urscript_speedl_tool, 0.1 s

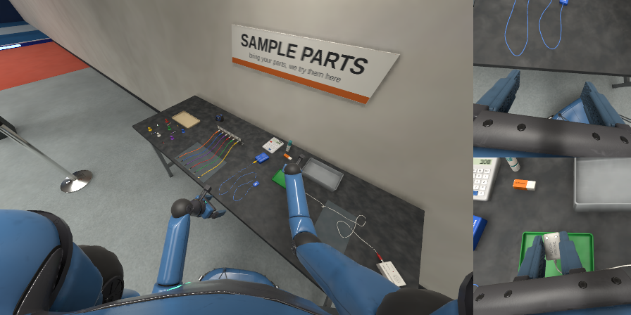R 329 767 553, 31 77 56, 87 0 -49, 25. L -99 733 325, 44 79 42, 69 0 -73, 93. Base. Camera 1667, 0 76 65, 100 0 0

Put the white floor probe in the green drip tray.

speedl(in_tool([-0.115, -0.012, 0.101, 0.00, 0.00, 0.00]), a=5) # right
rq_move(255) # right
speedl(in_tool([0.000, 0.000, 0.000, 0.00, 0.00, 0.00]), a=5) # left
rq_move(2) # left
set_base([0.000, 0.000, 0.00])
